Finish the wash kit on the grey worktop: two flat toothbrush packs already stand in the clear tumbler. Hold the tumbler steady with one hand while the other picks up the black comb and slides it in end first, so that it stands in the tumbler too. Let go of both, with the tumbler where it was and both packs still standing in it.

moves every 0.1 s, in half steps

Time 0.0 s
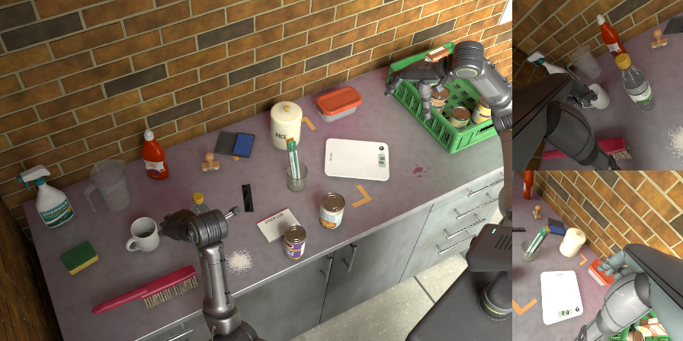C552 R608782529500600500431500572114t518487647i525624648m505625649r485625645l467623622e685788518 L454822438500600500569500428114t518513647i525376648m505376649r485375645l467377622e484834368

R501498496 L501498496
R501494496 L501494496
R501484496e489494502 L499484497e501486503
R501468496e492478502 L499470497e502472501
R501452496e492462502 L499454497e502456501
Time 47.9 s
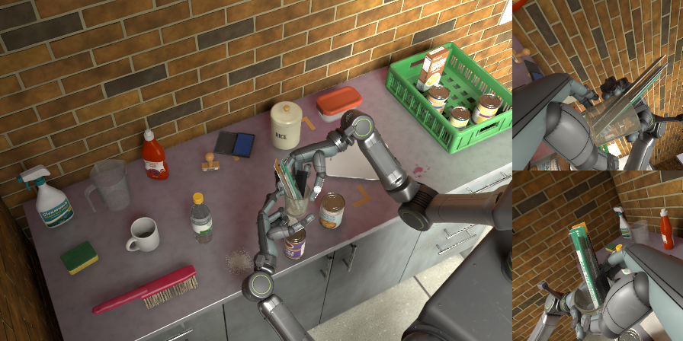C552 R526796459476550417404501528061t518518648i528597649m507597649r488551567l474549560e618828467 L525807458580474554556500417098t518499648i528377649m507389650r488451577l474453570e549850345

Li501500500
Li500501500
Li500502501
Li500502500
Li500503500
Li500503500
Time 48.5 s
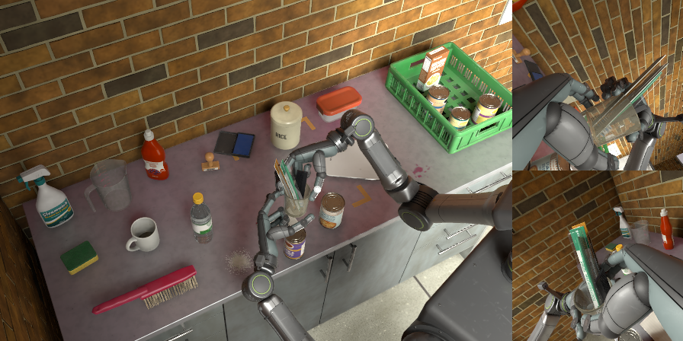C552 R526796459476550417404500528061t518518648i528597649m507597649r488551567l474549560e618828467 L525807458580474554556500417096t518499648i528381649m507389650r488452578l474454570e549850345

Li500502500
Li500502500
Li500502500
Li500502500
Li500502500
Li500503500
L493500493i500503500
L480506484i500503500
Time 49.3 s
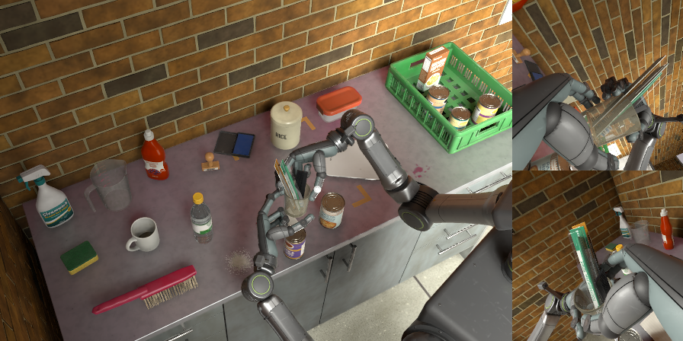C552 R526796459476550417404500528061t518518648i528597649m507597649r488551567l474549560e618828467 L525807457580474554556500417093t518499648i528387649m507389650r488452578l474454570e549850345

R504496505 L458512469
R508494517 L437520454i500502500
R511494537 L420524443
R517494557500504500500 L412526437
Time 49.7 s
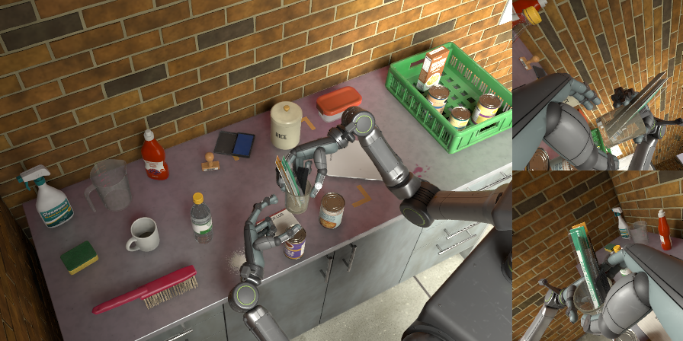C552 R527796463476550417404501528061t518518648i528597649m507597649r488551567l474549560e619827470 L514811450580474554555500417092t518499648i528389649m507389650r488452578l474454570e540849338

R520508577502508501500 L420524443
R521530590502516501500 L437518454
R521556597503524499500 L458512469
R519574600501530498500
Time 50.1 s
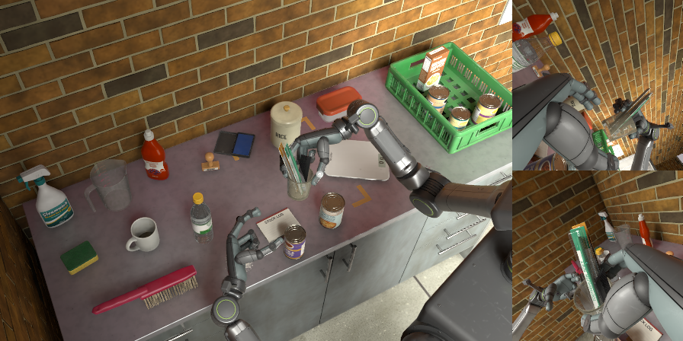C552 R529801478469551420407500536061t518518648i528597649m507597649r488551567l474549560e628826477 L504814443580474554555500417092t518499648i528390649m507389650r488452578l474454570e530847329

R517582599503534499500 L493500493
R514586597503534499500
R514588597503536499500
R512588596503536499500
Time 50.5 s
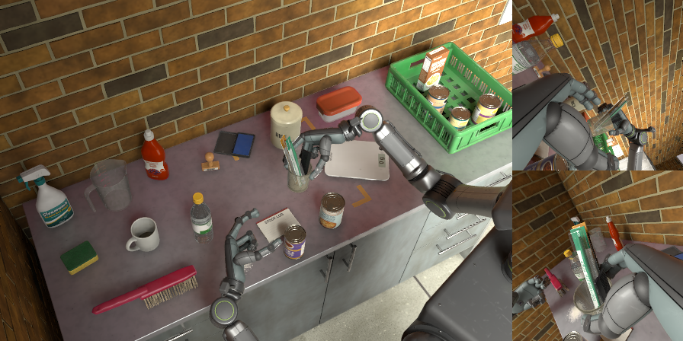C552 R531815495455552427415500553061t518518648i528597649m507597649r488551567l474549560e638829477 L503815443580474554556500417092t518499648i528390649m507389650r488452578l474454570e529847329

R512590596503536499500
R513590594503536499500
R513588591503534499500
R512586586503532499500
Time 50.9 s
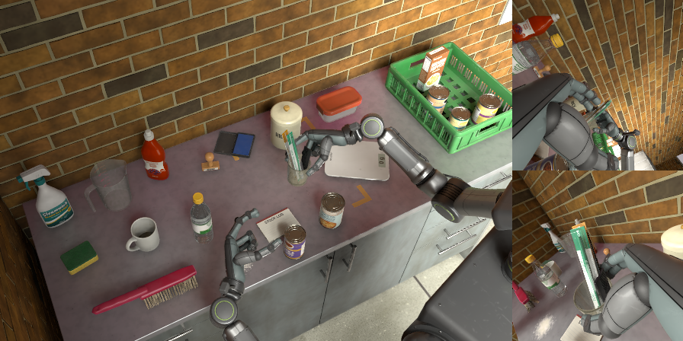C552 R532830511442552438427500568061t518518648i528597649m507597649r488551567l474549560e645832476 L503815443580474554556500417092t518499648i528390649m507389650r488452578l474454570e529847329

R510584574503528499500
R508582559503524499500
R506580541503518499500t503523496
R503574521
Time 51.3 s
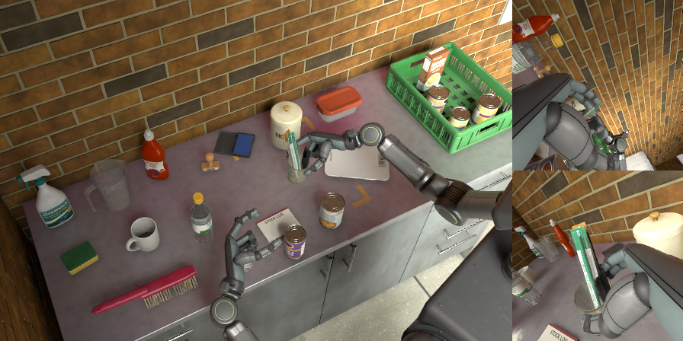C552 R533844521435553446436500577061t518518648i528597649m507597649r488551567l474549560e647833474 L503815443580474554556500417092t518499648i528390649m507389650r488452578l474454570e529847329

R500564507
R500552500
R501536498
hold
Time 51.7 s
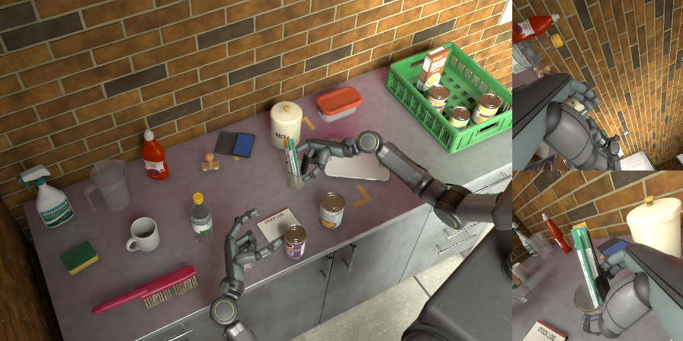C552 R533853522434553447437499578061t518518648i528597649m507597649r488551567l474549560e647835472 L503815443580474554556500417092t518499648i528390649m507389650r488452578l474454570e529847329

hold
R501500498
hold
hold
hold
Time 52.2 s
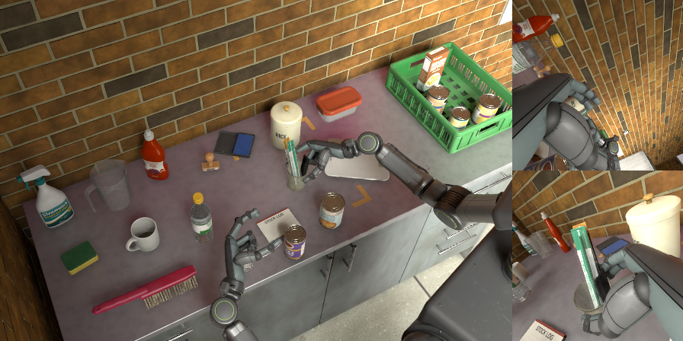C552 R533854522434554447437499578061t518518648i528597649m507597649r488551567l474549560e646835472 L503815443580474554556500417092t518499648i528390649m507389650r488452578l474454570e529847329

R501500498
R501504496
R501506496
R501508496
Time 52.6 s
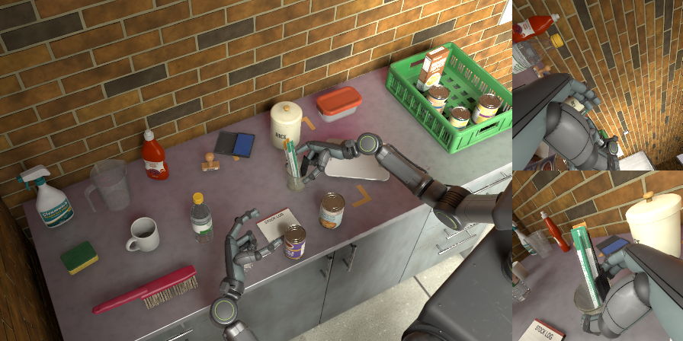C552 R532855522434554447437499578061t518518648i528597649m507597649r488551567l474549560e646835471 L503815443580474554556500417092t518499648i528390649m507389650r488452578l474454570e529847329

R501510498
R501510498
R501510498
R501510496498500499500t500523496
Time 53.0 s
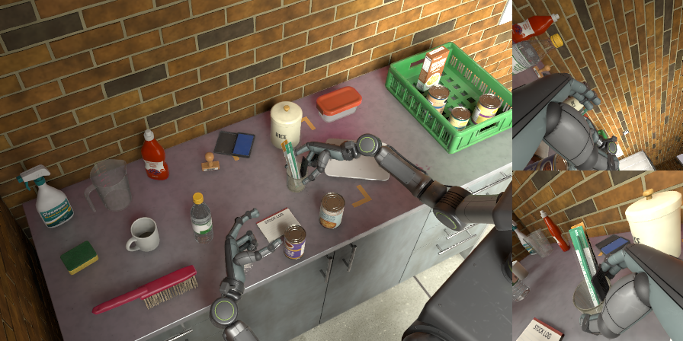C552 R532856522434553447437499578061t520518648i528597649m508597649r488551567l474549560e646835471 L503814443580474554556500417092t518499648i528390649m507389650r488452578l474454570e529847329

R501498498500500500500
hold
hold
hold
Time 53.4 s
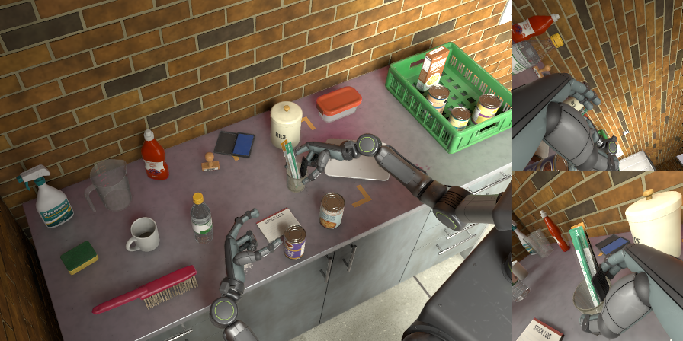C552 R532856522434553447437499578061t520518648i528597649m507597649r488551567l474549560e646835471 L503815443580474554556500417092t518499648i528390649m507389650r488452578l474454570e529847329

R502498497t498523496
hold
R502498497498500499500t499516498i499491500m500492499
Rt500505500i500497500m500497500
Rt501500500i500501500m500500499
Rt501499500m500501500
Ri500501500
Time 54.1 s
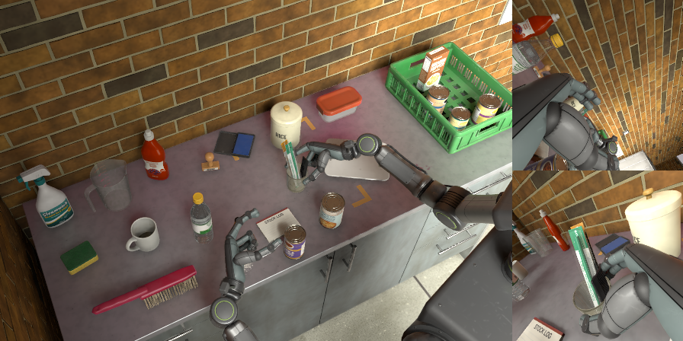C552 R532856522434554447437500578066t520516648i528599649m508599649r488551567l474549560e646835471 L503815443580474554556500417092t518499648i528390649m507389650r488452578l474454570e529847329

Rt500499500m500501500
Rt500497500i500503500m500503500
Rt499491500i500507500m500507500r500499502l500499502
Rt499489500i500509500m500509500r500500505l501498506
Rt499492500r500499504l500498504
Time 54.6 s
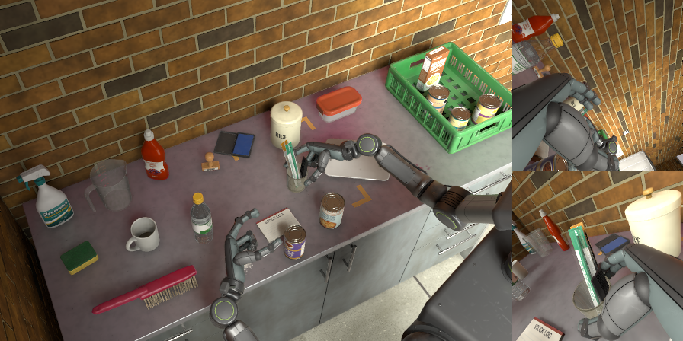C552 R532856522434553447437500578077t519510648i529604650m508604649r488551568l474549562e646835471 L503814443580474554556500417092t518499648i528390649m507389650r488452578l474454570e529847329

Rt499496500i500502500m500502500r500498507l501497504
Rl501499505
R504494501r500500504
R517486511r500500502l500501503
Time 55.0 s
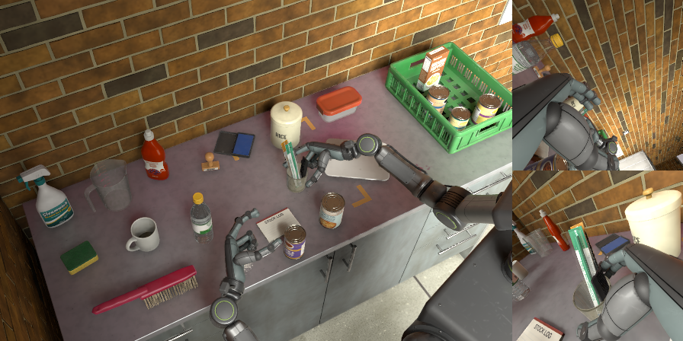C552 R532856522434553447437500578087t518504648i529608650m508608649r488549576l475546569e646835471 L503814443580474554556500417092t518499648i528390649m507389650r488452578l474454570e529847329

R533472523i500499500r500500502
R555454540l500500501
R572442554r500499501
R583432564r500499501
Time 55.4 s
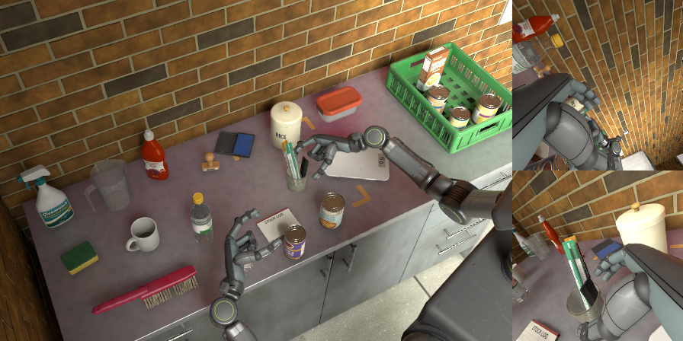C552 R540850528434554447437500578086t518504648i528608649m508608649r488549578l474546571e652833476 L503815443580474554556500417092t518499648i528390649m507389650r488452578l474454570e529847329

R581432562
R568442553
R552456538
R530472520
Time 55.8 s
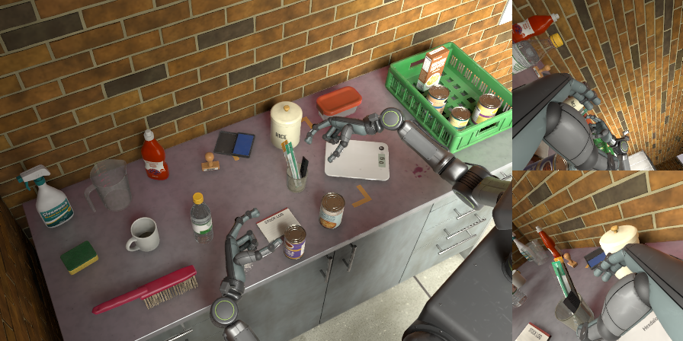C552 R551841537434554447437500578086t518504648i528608649m508608649r488548579l474546571e662826484 L503814443580474554556500417092t518499648i528390649m507389650r488452578l474454570e529847329

hold
hold
R501496498
hold
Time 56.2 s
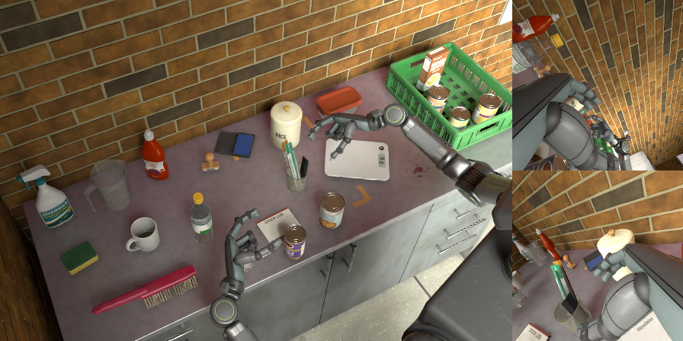C552 R553839538434553447437500578086t518504648i528608649m508608649r488548579l474546571e663825486 L503815443580474554556500417092t518499648i528390649m507389650r488452578l474454570e529847329

hold
hold
hold
hold
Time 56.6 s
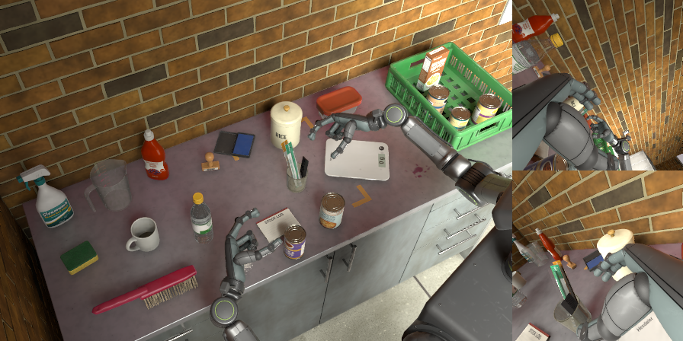C552 R553839538434553447437500578086t518504648i528608649m508608649r488548579l474546571e663825486 L503814443580474554556500417092t518499648i528390649m507389650r488452578l474454570e529847329

hold
hold
hold
hold
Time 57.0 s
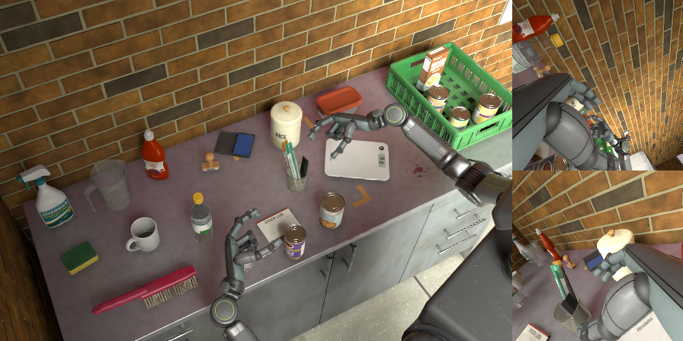C552 R553839538434553447437500578086t518504648i528608649m508608649r488548579l474546571e663825486 L503814443580474554556500417092t518499648i528390649m507389650r488452578l474454570e529847329

done
